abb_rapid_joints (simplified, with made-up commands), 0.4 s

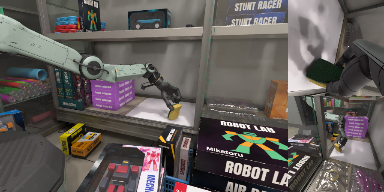R joints -19 57 32 -38 -60 0, 875 128 286, 7 -63 -78, 96 25 -11, 23, tips 19 26 149, 20 84 151, 8 52 88, -14 49 78. Torso joints 8. Camera 368 -598 613, 38 88 -29, 92 -40 0
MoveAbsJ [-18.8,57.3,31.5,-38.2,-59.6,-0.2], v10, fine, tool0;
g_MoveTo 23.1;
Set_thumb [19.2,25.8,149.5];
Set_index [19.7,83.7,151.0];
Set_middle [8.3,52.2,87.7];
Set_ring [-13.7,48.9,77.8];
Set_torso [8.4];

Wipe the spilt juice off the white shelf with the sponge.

MoveAbsJ [-21.6,53.4,33.2,-50.8,-56.6,-2.9], v150, fine, tool0;
g_MoveTo 7.9;
Set_thumb [19.2,33.3,148.8];
Set_index [20.9,77.3,149.8];
Set_middle [8.2,52.4,87.1];
Set_ring [-13.7,48.9,77.2];
